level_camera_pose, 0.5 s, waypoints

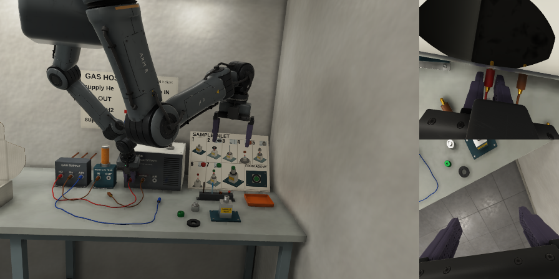R 85 203 942, -2 100 8, 98 4 -19, 94. L -333 512 1346, -1 91 41, 100 0 2, 20. Base. Camera 1373, 2 21 98, 100 -8 0
R521551485498600508598504481094 L417628586499591541600500502020 B500500500

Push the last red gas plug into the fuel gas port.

L417629580499591541600501502020
